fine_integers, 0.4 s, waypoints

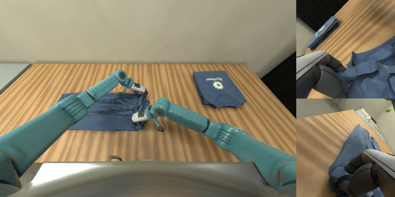R 341 52 15, 1 4 -100, 8 100 4, 2, tips 16 41 122, 22 58 124, 4 59 124. L 537 50 14, 1 -3 -100, -10 99 -3, 1, tips 16 -43 121, 21 -59 124, 4 -60 124. Base. Head 0 55. Camera 128 0 585, 57 0 -82, 0 -100 0
34118,5169,1541,1211,31334,614,220,1595,4131,12198,2209,5812,12396,449,5888,12355,53727,5008,1434,-1610,31335,-488,128,1577,-4344,12078,2098,-5921,12379,416,-6022,12373,0,0,0,9,9612

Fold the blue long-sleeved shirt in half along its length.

34037,5123,956,1206,31378,426,0,1895,6531,10998,1952,4004,11716,440,5103,12128,53708,5435,957,-1611,31354,-418,0,1873,-6458,11095,1998,-4221,11679,425,-5095,12104,-18,29,2,-10,9608
